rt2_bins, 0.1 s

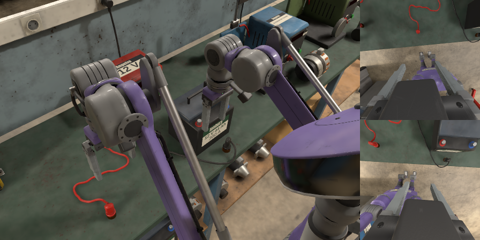R 331 -198 366, 0 -1 -100, -4 -100 1, 58. L 349 120 434, 1 -1 -100, 0 -100 1, 80. Camera -42 297 1010, 50 -48 -72, -67 -74 2

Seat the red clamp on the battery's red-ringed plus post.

0 135 143 115 128 130 125 70 128 149 128 128 128 128 0
